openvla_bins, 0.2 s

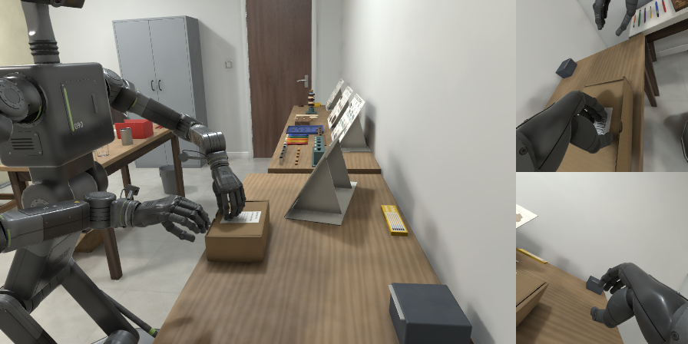R -139 132 809, 75 62 23, 66 -64 -39, 40, tips 15 19 124, 21 74 125, 4 75 125, -12 75 122, -28 76 110. L -100 123 1068, 3 96 28, -47 -23 85, 30, tips 15 -24 125, 21 -69 126, 4 -68 125, -13 -70 122, -27 -71 109. Base. Camera 535, -4 -95 -31

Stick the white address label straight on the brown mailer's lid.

128 128 128 128 128 128 106 128 128 128 128 128 128 128 128 128 128 128 128 128 128 128 128 120 126 128 128 128 81 128 128 128 128 128 128 128 128 128 128 128 128 128 128 128 128 128 128
